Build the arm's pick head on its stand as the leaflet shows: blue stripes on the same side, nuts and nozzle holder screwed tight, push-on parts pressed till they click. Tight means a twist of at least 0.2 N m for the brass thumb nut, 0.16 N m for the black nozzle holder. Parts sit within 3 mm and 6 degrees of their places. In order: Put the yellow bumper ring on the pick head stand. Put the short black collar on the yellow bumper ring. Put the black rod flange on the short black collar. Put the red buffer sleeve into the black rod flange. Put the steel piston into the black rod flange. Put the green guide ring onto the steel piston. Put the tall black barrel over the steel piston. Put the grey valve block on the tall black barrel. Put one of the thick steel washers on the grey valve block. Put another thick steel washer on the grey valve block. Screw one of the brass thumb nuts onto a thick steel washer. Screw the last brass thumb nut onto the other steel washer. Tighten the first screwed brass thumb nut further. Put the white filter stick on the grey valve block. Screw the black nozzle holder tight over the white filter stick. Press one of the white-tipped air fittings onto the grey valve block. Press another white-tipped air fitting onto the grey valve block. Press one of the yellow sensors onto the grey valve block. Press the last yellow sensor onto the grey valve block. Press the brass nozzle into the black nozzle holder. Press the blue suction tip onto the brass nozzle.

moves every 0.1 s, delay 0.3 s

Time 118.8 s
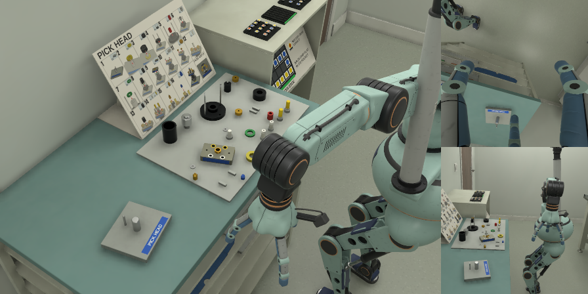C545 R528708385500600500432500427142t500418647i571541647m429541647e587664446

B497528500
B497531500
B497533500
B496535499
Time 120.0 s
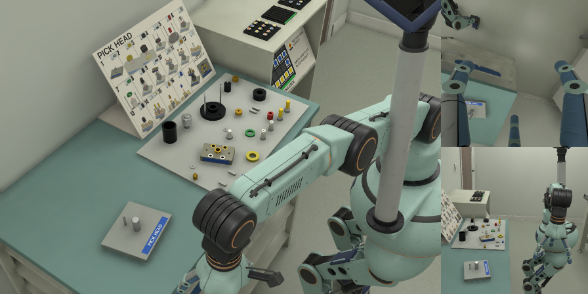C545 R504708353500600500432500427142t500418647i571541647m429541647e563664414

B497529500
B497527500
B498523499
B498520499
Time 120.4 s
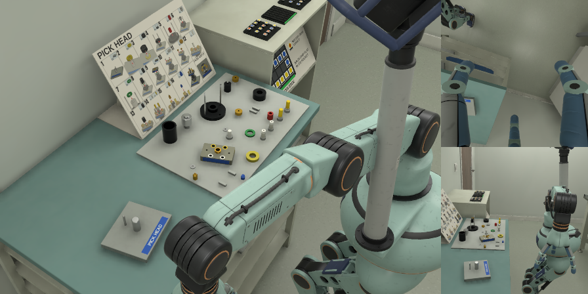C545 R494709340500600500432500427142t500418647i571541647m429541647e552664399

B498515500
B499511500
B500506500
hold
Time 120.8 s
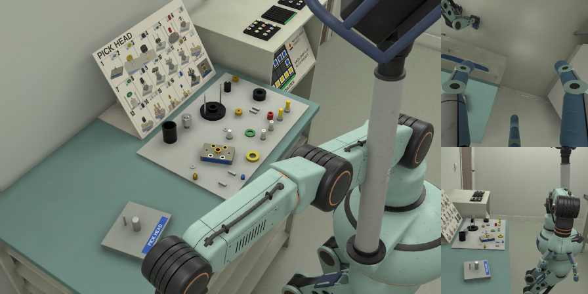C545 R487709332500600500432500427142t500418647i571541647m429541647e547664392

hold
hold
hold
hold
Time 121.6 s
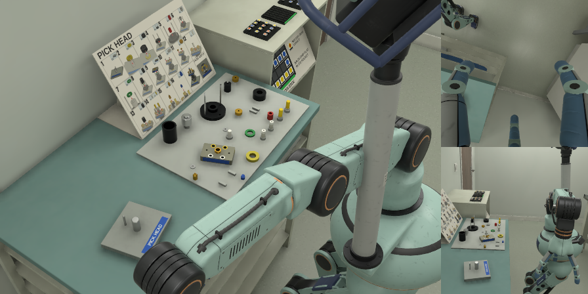C545 R486709330500600500432500427142t500418647i571541647m429541647e546664391

R507504528500497500500t500510499i491495499m509495499
R510507537500496500500t500507499i491495499m509495499
R510506536500496500500t500505500i490494500m510494500
R506504521t500505500i490494500m510494500
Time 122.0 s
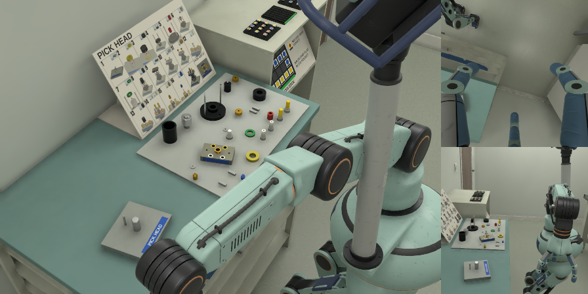C545 R487709333500600500433500426128t500428647i562536647m438536647e547654396

R502502506t500506500i489494500m511494500
Rt500508500i490494500m510494500
Rt500508500i490494500m510494500
Rt500509500i490494500m510494500
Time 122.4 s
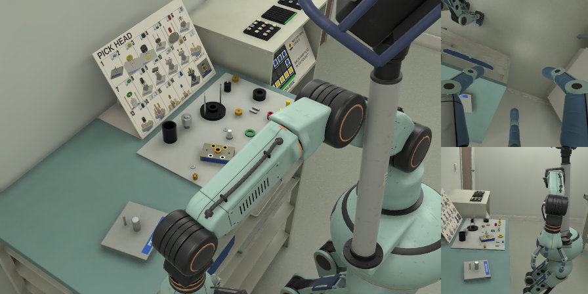C545 R490711347499600500437500423105t500436647i551529647m449529647e551637409

Rt500509500i490494500m510494500
Rt500509500i490494500m510494500
Rt500512500i496498500m504498500
Rt500512500i495498500m505498500
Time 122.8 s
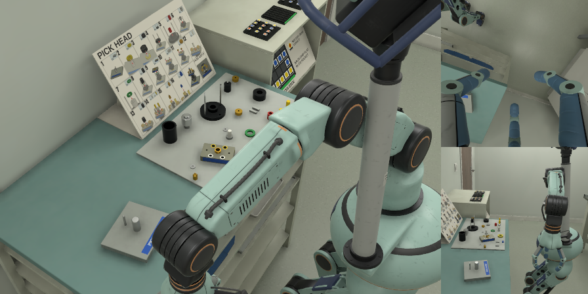C545 R490712347500600500437500423080t500446646i539522647m461522647e551637409

Rt500512500i496498500m504498500
Rt500501500i495497499m505497499
Rt500506498i488493496m512493496
R498500503t500503499i497498499m503498499
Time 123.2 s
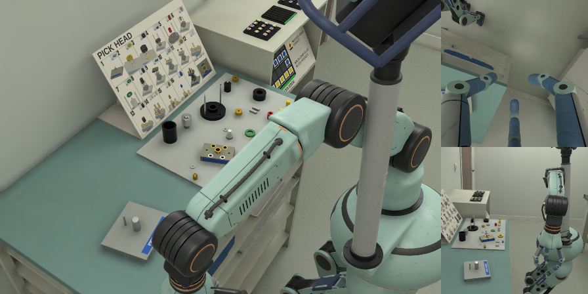C545 R490712347500600501437500423058t500460647i531518647m469518647e551638409

R495501509t500509498i493496498m507496498
R489502518500499500500t500499501i504502502m496502502
R481503528500497500500t500499501i506503502m494503502
R476504535500496500500
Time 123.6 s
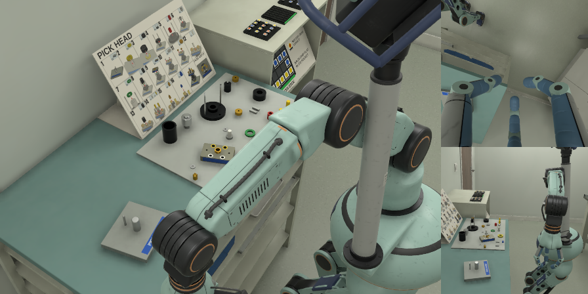C545 R490712347500600501437500423039t500467645i521513644m479513644e551637409

R473505542500497500500
R475505545500497500500
R477506548500496500500
R482506549500496500500
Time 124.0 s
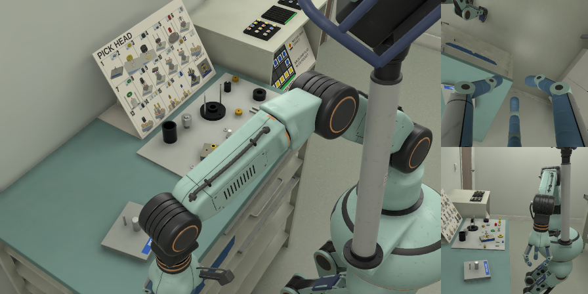C545 R482713358500600500439500420045t500468646i526515646m474515646e548636415

R486507552500496500500
R492507552500496501500
R498507552501497501500
R504507553501496500500
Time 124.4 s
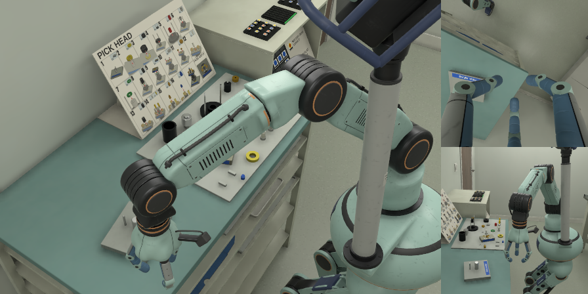C545 R471716381500600500444500417047t500468646i527516646m473516646e544633428

R510508552501494500500
R516508550500493500500
R521507549500493500500
R524507547501494500500
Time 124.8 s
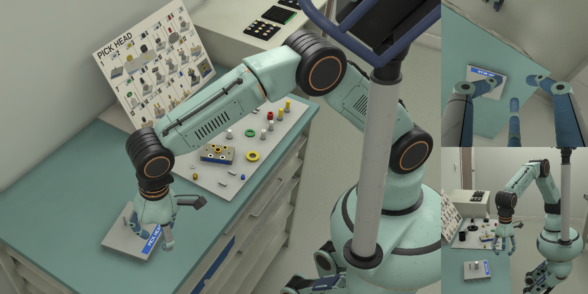C545 R471719402500600500449500414047t500468646i527516646m473516646e546629437

R527508545501494499500
R529508543501495499500
R530507543500495500500
R529507543500495500500
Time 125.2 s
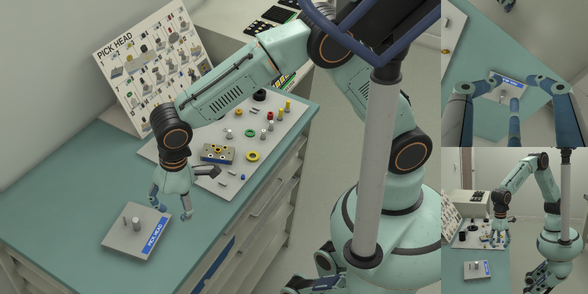C545 R479722423499600500458499409047t500468646i527516646m473516646e554621449

R530508545501495499500
R529507543501495499500
R530507544501495499500
R529507544501495500500
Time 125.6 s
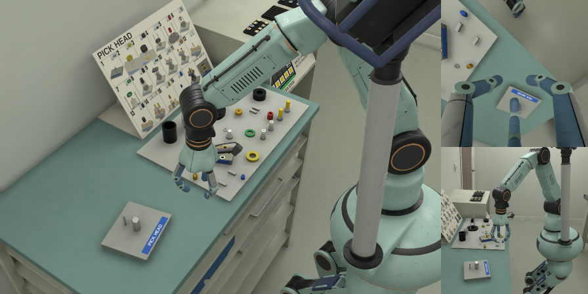C545 R493726445499600499466499406047t500468646i527516646m473516646e566614459

R529508543501495500500
R530508543501495499500
R529507543500495499500
R529507544500495499500
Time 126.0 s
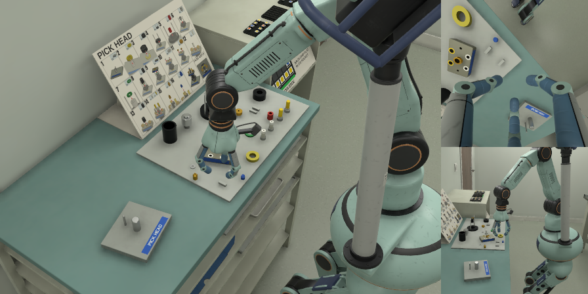C545 R504729462499600500473499404047t500468646i527516646m473516646e572611463

R529508544501495499500
R526510539501496500500
R521515531501497500500
R514518522501497500500
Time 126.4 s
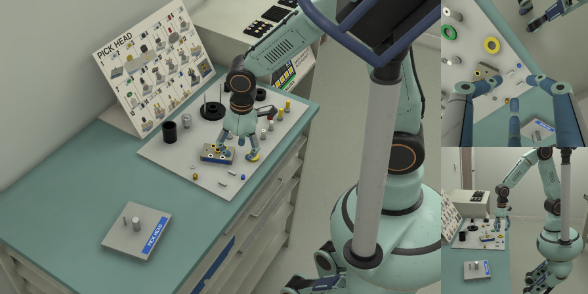C545 R519733484500600499481499402047t500468646i527516646m473516646e580609469

R506516511
R502512504501500499500
R500508500
R500505500
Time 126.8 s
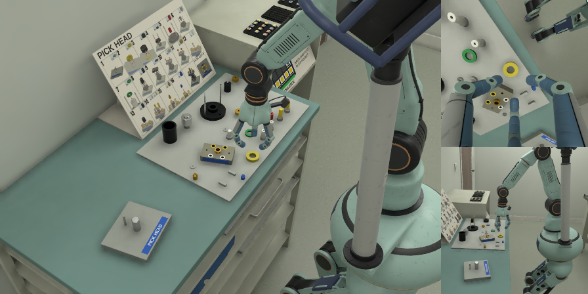C545 R526738496500600499486499401047t500468646i527516646m473516646e579610472

R500502500
hold
hold
hold
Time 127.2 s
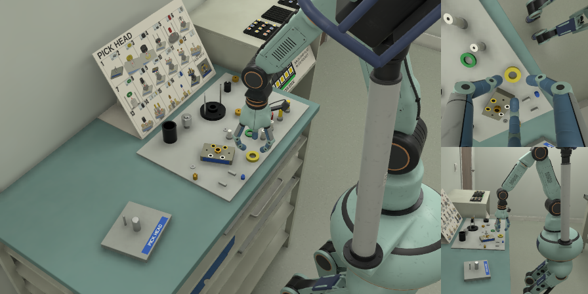C545 R527742496501600500486500401047t500468646i527516646m473516646e576611474

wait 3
R500506502
R500513503501500501500
R500519503
R500523501
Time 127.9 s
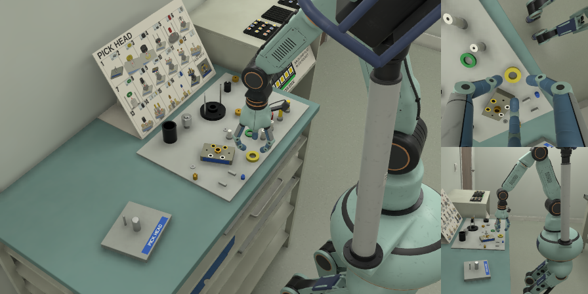C545 R527743497501600500486500401047t500468646i527516646m473516646e576611474

R500519500
R500514500
R500508500
R500504500
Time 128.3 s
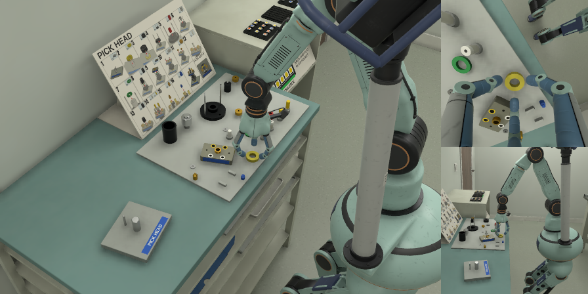C545 R527752497500600500486500401047t500468646i527516646m473516646e570615478

R500502500
hold
hold
hold
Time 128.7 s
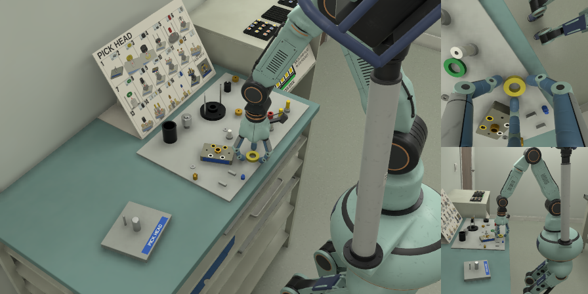C545 R527755497500600501486500401047t500468646i527516646m473516646e568616479

Rt500504500i496498500m504498500
hold
Rt500504500i496498500m504498500
Rt500504500i496498500m504498500
Rt500504500i496498500m504498500
Rt500504500i496498500m504497500
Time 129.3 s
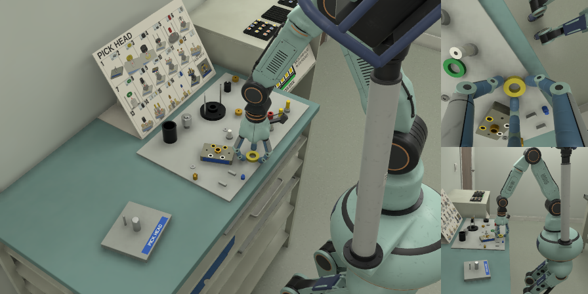C545 R527755497500600501486501401040t500472646i524514647m476514647e568616479

Rt500502499i496498498m504498498
Rt500506498i491495496m509495496
Rt500510496i486492493m514492493
hold
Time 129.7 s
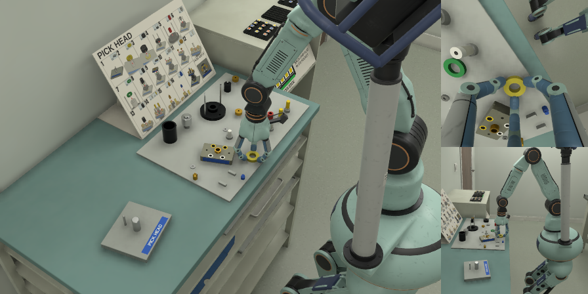C545 R527755497500600501486501401035t500474647i522513647m478513647e568616478

R500496500
R499490499
R494485495
R485481487500499500500
